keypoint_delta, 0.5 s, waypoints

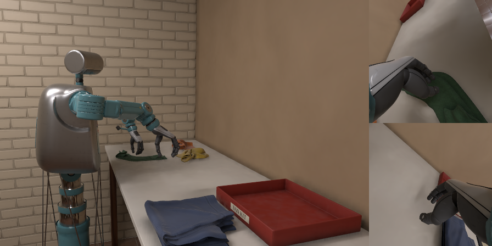R -79 336 1370, 0 100 0, 99 0 17, 42, tips 16 19 124, 21 75 125, 4 75 125. L -313 468 1952, -13 99 9, -81 -16 56, 20, tips 15 -29 124, 21 -64 125, 4 -64 125. Base. Camera 520, 0 14 99, 100 -1 0

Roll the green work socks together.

R500500500495499499504499501t500500500i500500499m500500500 L489479507510504492518499487t500500500i500500500m500499500 B500500500
